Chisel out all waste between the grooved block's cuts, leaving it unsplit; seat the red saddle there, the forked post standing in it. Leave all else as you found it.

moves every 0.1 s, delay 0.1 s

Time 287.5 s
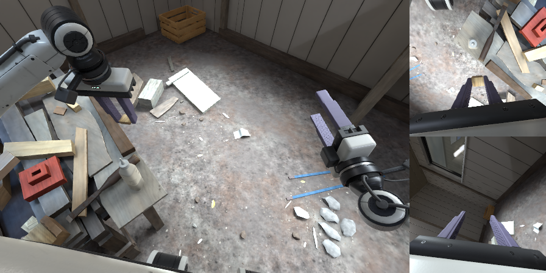C551 R574586346495500600528596502075e629548241 L445603349501598518400500508035e387562286 E510552

B538498460
B525499473
R499499500 L499499499 B511500489
R498499500 L498499499 B501500503
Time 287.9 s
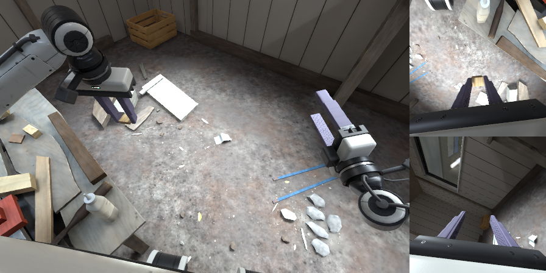C552 R574587346495500600528596501075e630548241 L445603349501598517400500508035e390562291 E510552

B498500514
L500500500 B499500523
R500500501 L500500500 B501500533
B501500542
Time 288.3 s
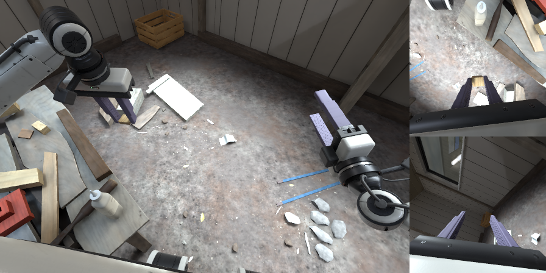C551 R574586346495500600528596502075e630548240 L444603349502598518400500508035e390562293 E510552

L499500500 B501500550
R499500500 B500500557
B500500564
L499500499 B500500570
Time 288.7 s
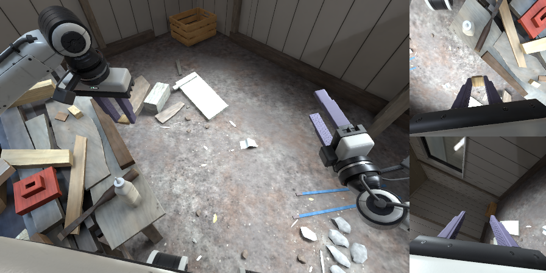C551 R573586347495500600528596502075e630548242 L444602349502598518400500508035e389562291 E510552

B500500574
B500500578
B500500580
R499500500 B500500580
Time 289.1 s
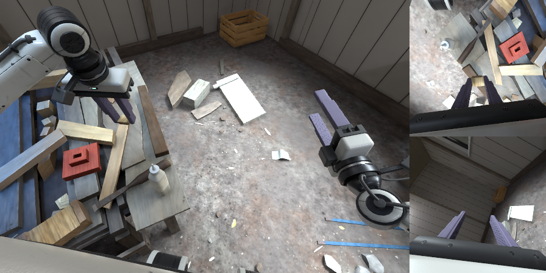C551 R573586347495500600528596502075e630549242 L444602349502598518400500508035e389561291 E510552

B500500579
R500500500 B500500578
B500500575
B500500570
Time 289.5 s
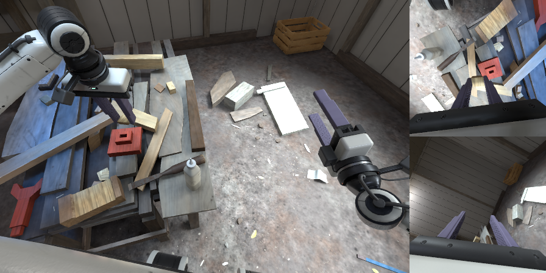C551 R573586347495500600528596502075e630549238 L444602349502598518400500508035e391561294 E510552

B500500565
B500500558
B500500551
R501500499 L501500500 B500500542
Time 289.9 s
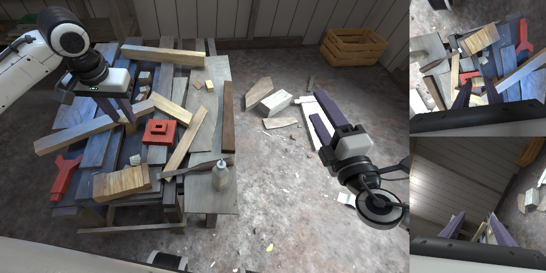C551 R573586347495500600528596502075e630549240 L444602349502598518400500508035e390561293 E510552

B500500534
L501500501 B500500524
R501500500 B500500514
L501500501
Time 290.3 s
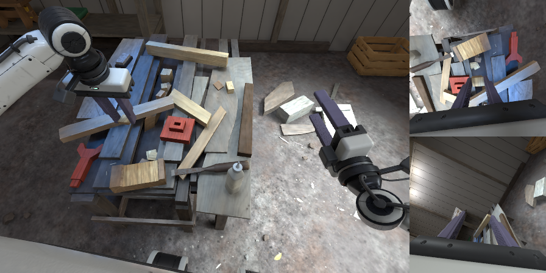C551 R573586347495500600528596502075e630549241 L444603349502598518400500508035e389562292 E510552

hold
hold
hold
L484516505504500500500
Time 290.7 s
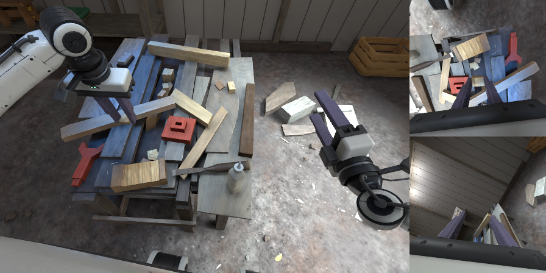C551 R574586347495500600528596502075e630548242 L444603349501598518400500508035e389562291 E510552

L469532510509500500500
L463538511511500499500
L463537511511500499500
L462537511511499499500
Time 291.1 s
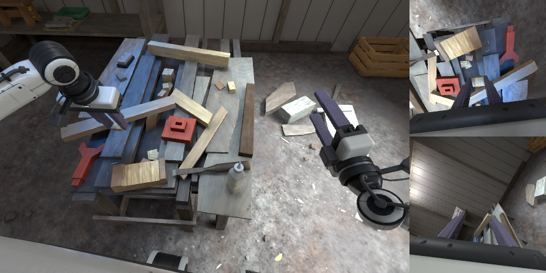C551 R574586347495500600528596502075e630548242 L434613353502596528400500508035e381562281 E510552

L464537511511499499500
L473538508508500500500
L483539505505500500500
L491537503
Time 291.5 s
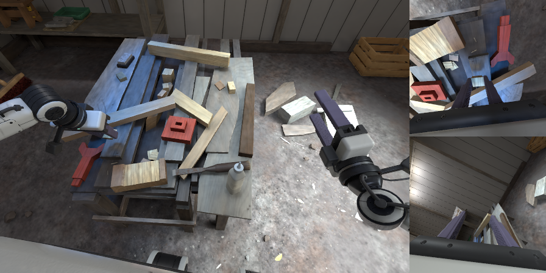C551 R574586347495500600528596502075e630548242 L419632357503591542400500507035e373560270 E510552

L497532501
L500523499
L500514499
L500506500
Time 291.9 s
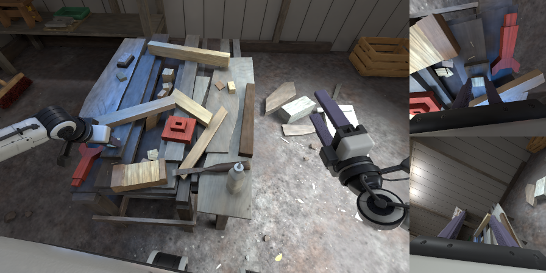C551 R574586347495500600528596502075e630548242 L417644358503590543400500507035e374565268 E510552

L500502500
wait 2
L500499500501500500520
L499498500
L499499500500500500500
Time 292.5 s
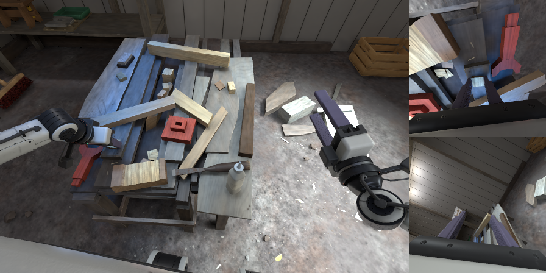C551 R574586347495500600528596502075e630548242 L417645358503590543400500507035e375565268 E510552

L500497499
L500485496
L500471494
L504465495499500500500
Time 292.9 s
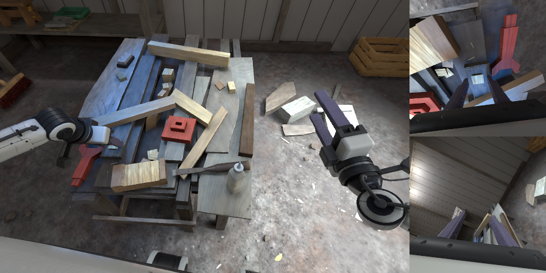C551 R574586347495500600528596502075e630548242 L417642357503590544400500507055e374563268 E510552

L510465499498501500530
L522469506496502500500
L533474513494502501500
L540479517493503501500e530518539
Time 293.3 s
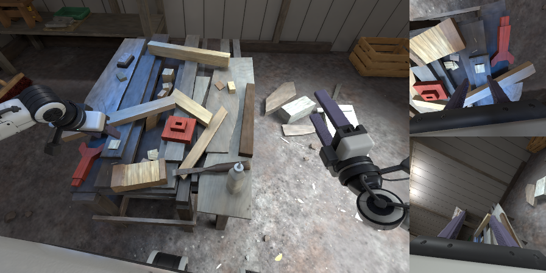C551 R574586347495500600528596502075e630549242 L422627357503591541400500508055e373560270 E510552

L541483518494503501500
L543489518494503501500
L545495517494502501500
L546501516495502500500
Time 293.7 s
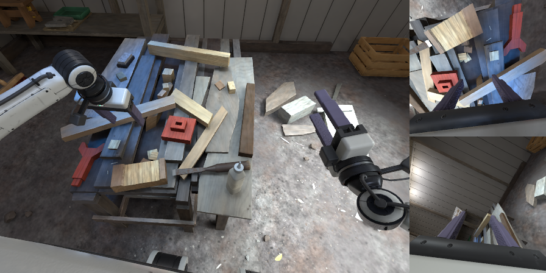C551 R574586347495500600528596502075e630548242 L440620364503595532401499513085e388567287 E510552

L546506515495502500500
L545508515495503501500
L545509514496503501500
L546509514496502500500
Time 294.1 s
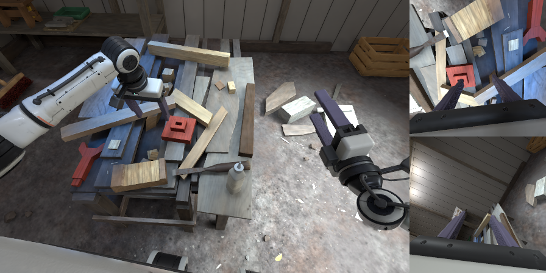C551 R574586347495500600528596501075e630548242 L460622371503597523401500516085e408570300 E510552

L543508514496502500500
L526504509
L508501503
hold
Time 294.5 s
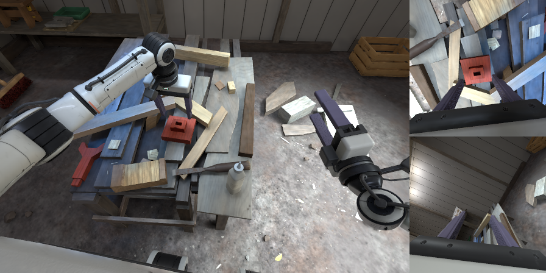C551 R574586347495500600527596501075e630548242 L476625375503598517402500519085e426568307 E510552

L500501500
L500504500
L500520499
L500535499
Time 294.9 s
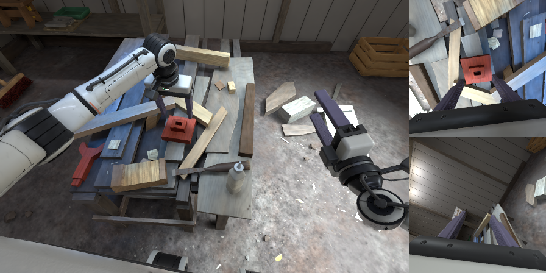C551 R574586347495500600528596502075e630548242 L477625376504598518402500519085e426568307 E510552

L500536499
L500525500
L499513500
hold
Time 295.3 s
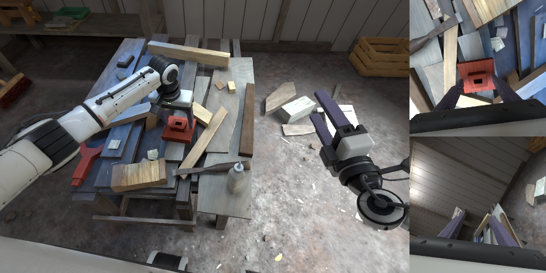C551 R574586347495500600528596502075e630548242 L477639375503598518402500519085e427573305 E510552

L500500500
L500500500500500500460
L500500500500500500460
L500500500500500500460
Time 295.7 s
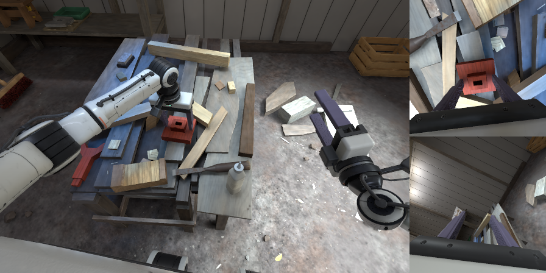C551 R574586347495500600528596502075e630548242 L476640375503598518402500519085e427573304 E510552

L500500500500500500460
L500500500500500500460
L500500500500500500490
L500500500500500500490
L500500500500500500490
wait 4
L500485500e496492504
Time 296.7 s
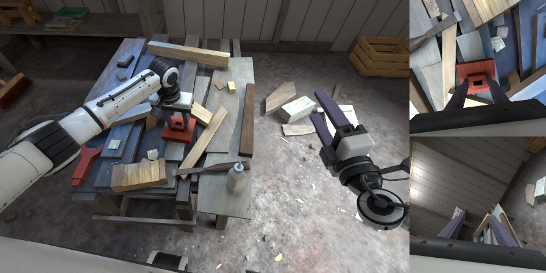C551 R574586347495500600528596502075e630548242 L477640375504598518402500519054e427573304 E510552

L500470499
L498461497500499500500
L495465490500498500500
L487474479500495500500
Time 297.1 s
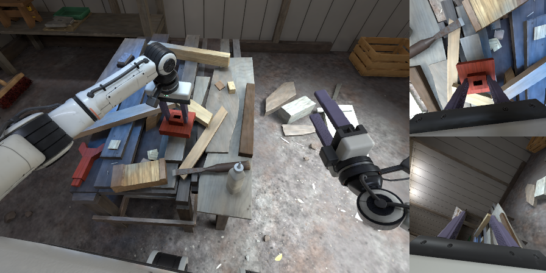C551 R574586347495500600528596502075e630548242 L476628374503598518402500518054e425570306 E510552

L480485467500492500500
L476495460499491500500
L475499457499491500500
L475501456499491500500
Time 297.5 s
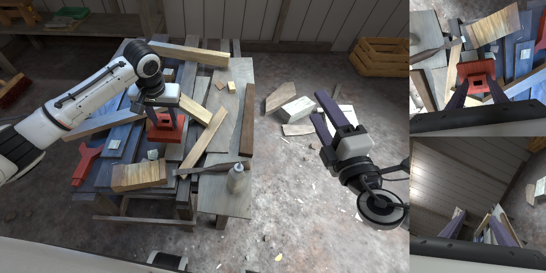C551 R574586347495500600528596502075e630548242 L467622360501598519400500507054e412572301 E510552

L475500457499491500500e466503476
L475500457499491500500
L475501457499490500500
L477505459499491500500
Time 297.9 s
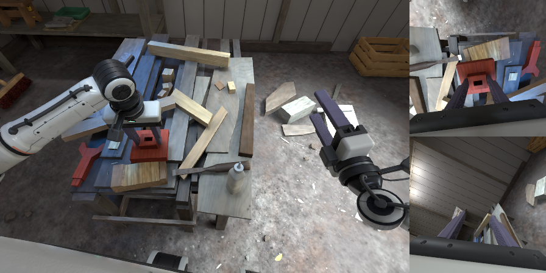C551 R574586347495500600528596502075e630548242 L456622341499598519400500493054e397574290 E510552

L480509465500492500500
L487519478
L495525491499498500500
L499518498
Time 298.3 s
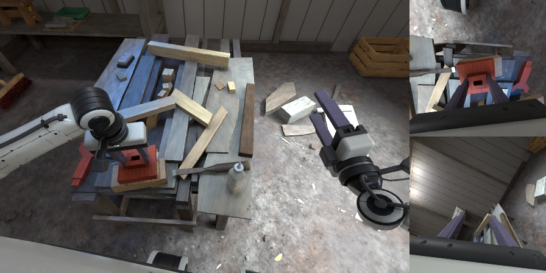C551 R574586347495500600528596502075e630548242 L449628329497598519401500484054e387574279 E510552

hold
hold
hold
L499508500
L499516500500501501500
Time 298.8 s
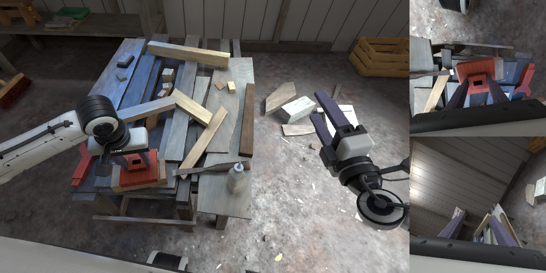C551 R574586347495500600528596502075e630548242 L449631329497598519401500484054e387575278 E510552

L499516500
L500511500501500500500
L500508500
L500507500
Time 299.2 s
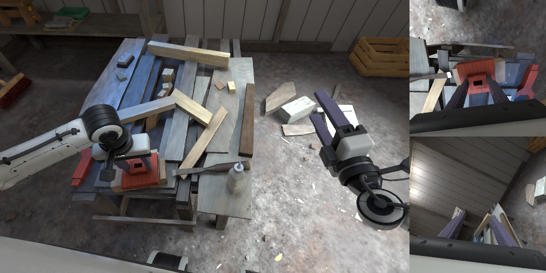C551 R574586347495500600528596502075e630548242 L449637329497598519401500484054e387577277 E510552

L500505500
hold
hold
L500501499500500500526
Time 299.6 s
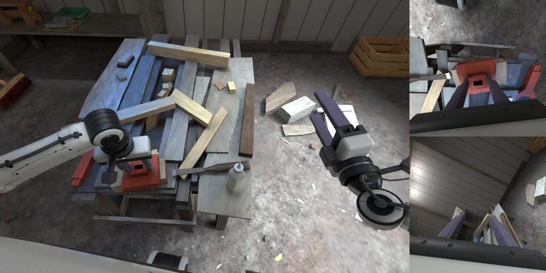C551 R574586347495500600528596502075e630548242 L448639329497598519401500484054e387577276 E510552

hold
hold
hold
hold
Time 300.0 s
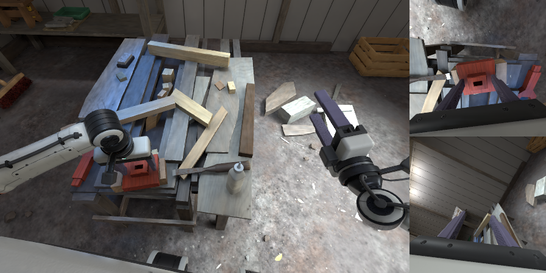C551 R574586347495500600528596502075e630549242 L448639329497598519401500484080e387577276 E510552

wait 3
L500488501
L498466501
L486460504497501500480
L469472507493504500500
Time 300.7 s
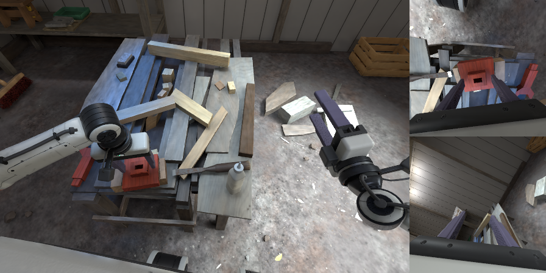C551 R574586347495500600528596502075e630548242 L448633329497598519401500484080e386576277 E510552

L456486510491505500500
L451495512490505499500
L449500513489505499500
L448501513489506500500
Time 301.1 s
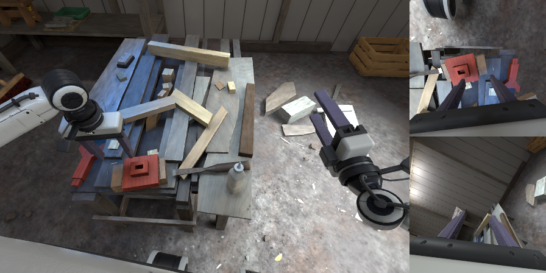C551 R574586347495500600528596502075e630549242 L431625333499600507400499491063e379566276 E510552

L448501513490506500500
L448501512490506500500
L449502512490506500500
L450504512490506500500
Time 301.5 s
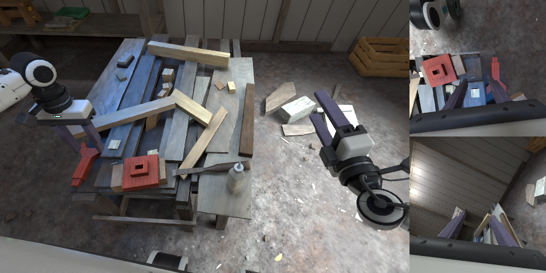C551 R574586347495500600528596502075e630548242 L409625339500600491400500500060e378561277 E510552

L459516510493504501500
L476535506496503501500
L490537502
L497520501
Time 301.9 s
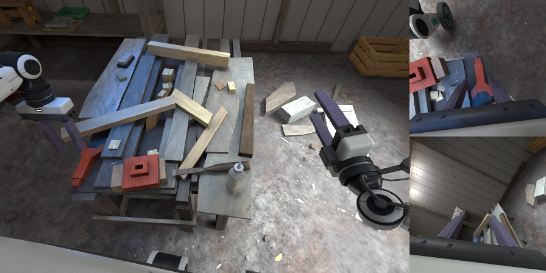C551 R574586347495500600528596502075e630548242 L392633343500598479400502506060e382563283 E510552

L499505500
L500501500
L500501500500500501500
hold
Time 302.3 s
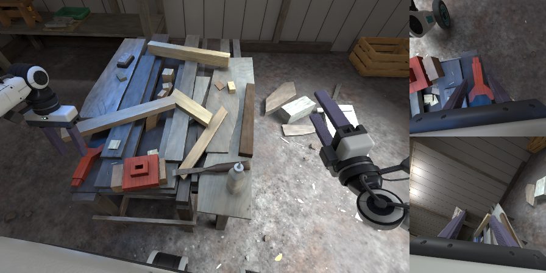C551 R574586347495500600528596502075e630548242 L391638343499598479400501507060e383564283 E510552

hold
L500519501
L500537501
L501540500
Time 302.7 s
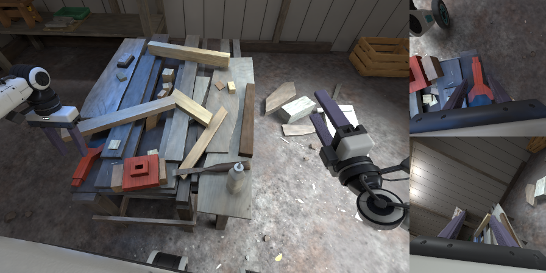C551 R574586347495500600528596502075e630549242 L391641344499598479400500507060e384566284 E510552

L500530500
L500524500
L500519500
L500511501
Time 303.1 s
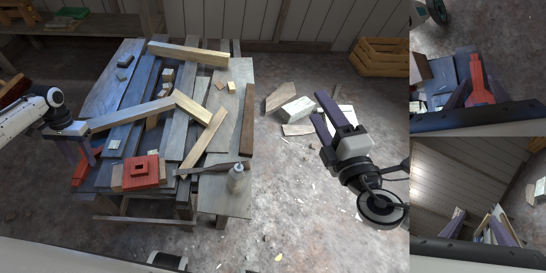C551 R574586347495500600528596502075e630548242 L391655344499598479400500507060e389571285 E510552

hold
L500500501
L500500500500500500460
L500500500500500500460
L500500500500500500460
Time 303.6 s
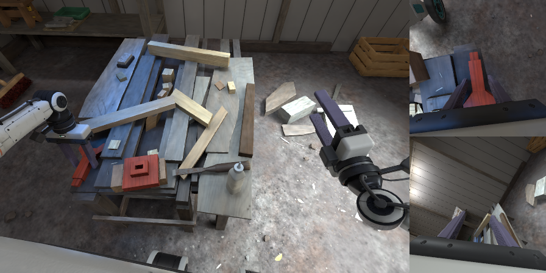C551 R574586347495500600528596502075e630548242 L391658344499598479400500507060e390572285 E510552

hold
L500500500500500500460
L500500500500500500467
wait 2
L500483500e491491498
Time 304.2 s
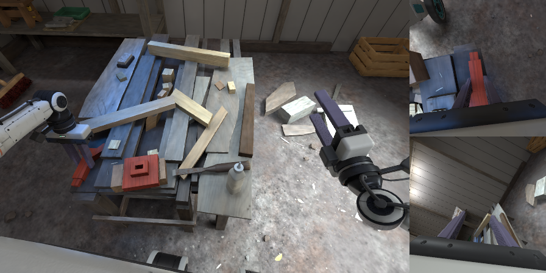C551 R574586347495500600528596502075e630549242 L391658344499598479400500507033e390572285 E510552

L500467500e485485495
L500459500501500500500
L502460501502500499500
L506457502506499500500
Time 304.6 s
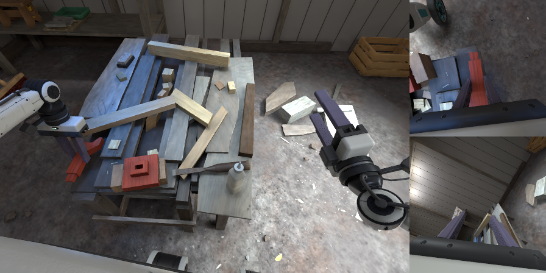C551 R574586347495500600528596502075e630548242 L392647344498598480400500507033e385567283 E510552

L510455504510499500500
L513457504514498500500
L516458505516498500500
L517459506518498501500
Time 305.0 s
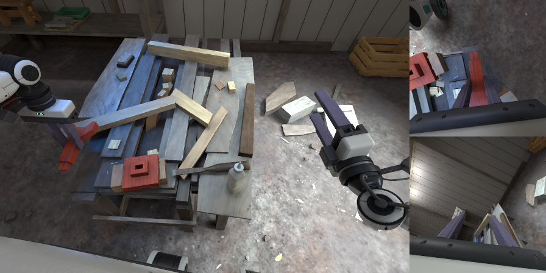C551 R574586347495500600528596502075e630548242 L395628345498600495400498505033e376559276 E510552

L518461507518498501500
L519467506518498500500
L521475506518498500500
L524484506518498500500
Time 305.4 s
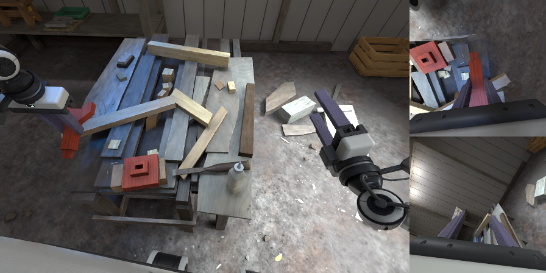C551 R574586347495500600528596502075e630548242 L403611348496597522400496501033e369550267 E510552

L526491506518498501500
L527496506518498501500
L528499506518499501500
L529500506518499500500
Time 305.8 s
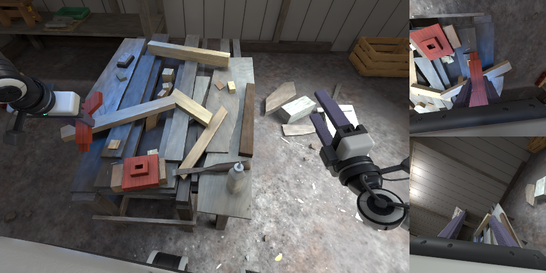C551 R574586347495500600528596502075e630548242 L414607350493588548400494496033e367546264 E510552

L529499505518498500500
L528498505518498501500e509527505
L528497505519498501500
L529497506519498501500
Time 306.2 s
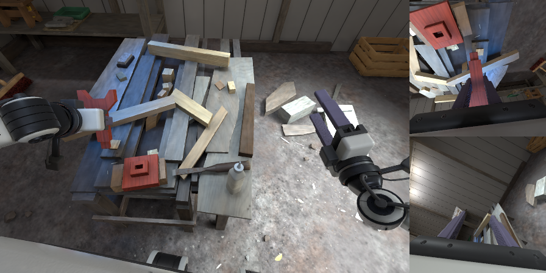C551 R574586347495500600528596502075e630548242 L426607352491572569400495492033e369555265 E510552

L528497505519498501500
L527496504519498501500
L527496504519498501500
L528496504519498502500
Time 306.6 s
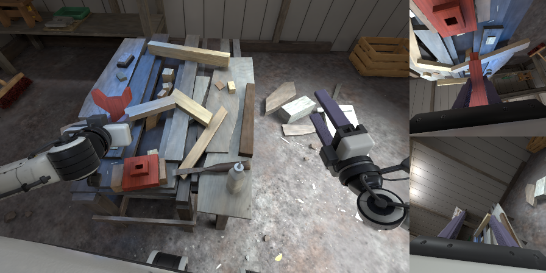C551 R574586347495500600528596502075e630548242 L439606354488550586401497488033e378573266 E510552

L527498503518498502500
L523508502515499501500e525526497
L518518501512499500500e520519496
L510514500507500500500
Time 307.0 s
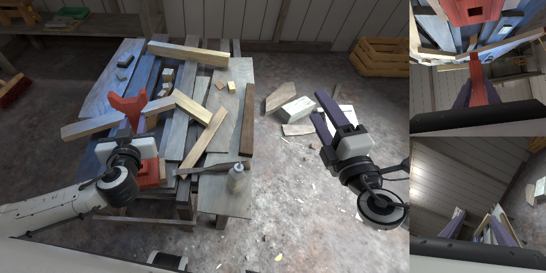C551 R574586347495500600528596502075e630548242 L450607355485526595401499484033e390588264 E510552

L503505500
hold
hold
hold
